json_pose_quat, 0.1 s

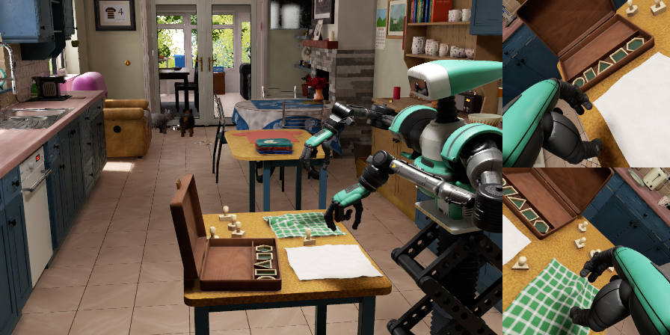R 400 -248 237, 0 4 -100, 99 15 0, 46, tips 15 16 124, 24 77 125, 6 77 126, -10 41 66, -21 39 60. L 419 162 164, -1 -7 -100, -99 13 0, 46, tips 15 -17 124, 24 -77 125, 6 -77 125, -10 -40 66, -21 -39 60. Base. Camera 881 1632 714, -13 -96 -24, -99 13 0
{"right": {"position": [0.400, -0.248, 0.237], "rotation": [0.013, -0.653, -0.757, -0.014], "gripper": 0.046, "thumb": [0.015, 0.016, 0.124], "index": [0.024, 0.077, 0.125], "middle": [0.006, 0.077, 0.126], "ring": [-0.010, 0.041, 0.066], "little": [-0.021, 0.039, 0.060]}, "left": {"position": [0.419, 0.162, 0.164], "rotation": [0.026, 0.658, -0.753, 0.021], "gripper": 0.046, "thumb": [0.015, -0.017, 0.124], "index": [0.024, -0.077, 0.125], "middle": [0.006, -0.077, 0.125], "ring": [-0.010, -0.040, 0.066], "little": [-0.021, -0.039, 0.060]}, "base": [0.000, 0.000, 0.000]}

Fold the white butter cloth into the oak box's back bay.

{"right": {"position": [0.411, -0.203, 0.209], "rotation": [0.019, -0.663, -0.748, -0.020], "middle": [0.006, 0.078, 0.125], "ring": [-0.010, 0.041, 0.067], "little": [-0.022, 0.039, 0.059]}, "left": {"position": [0.422, 0.157, 0.109], "rotation": [0.031, 0.657, -0.752, 0.031], "thumb": [0.015, -0.016, 0.124], "middle": [0.006, -0.078, 0.125]}}
